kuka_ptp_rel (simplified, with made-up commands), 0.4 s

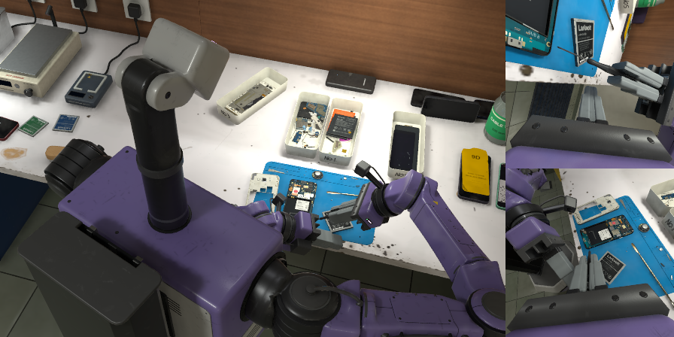R joints 83 62 82 110 107 66 -89, 436 -117 74, -15 69 -71, 98 22 0, 7. L joints 14 15 118 118 -17 60 92, 397 -141 33, 57 -67 -47, 24 -41 88, 0. Torso joints 613. Base. Camera -346 -445 1165, 54 39 -75, 58 -81 0

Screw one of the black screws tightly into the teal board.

R: PTP_REL {A1 6.60, A2 -4.27, A3 -2.16, A4 3.26, A5 -11.87, A6 3.87, A7 -7.65}
R: GRIP(0.0)
L: GRIP(0.3)
